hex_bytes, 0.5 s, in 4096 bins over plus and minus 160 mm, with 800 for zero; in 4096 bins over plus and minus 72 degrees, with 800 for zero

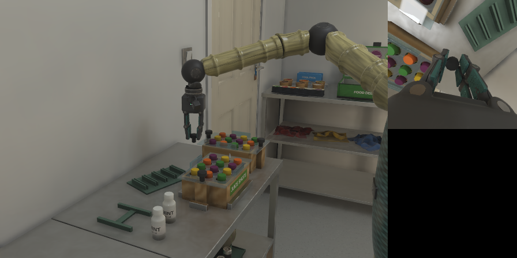R -5 440 1343, -1 100 0, -99 -1 17, 27. Base. Camera 1399, 0 30 95, 100 1 0

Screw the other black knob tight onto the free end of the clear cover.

8DC69A72D8058065AFD41800800800
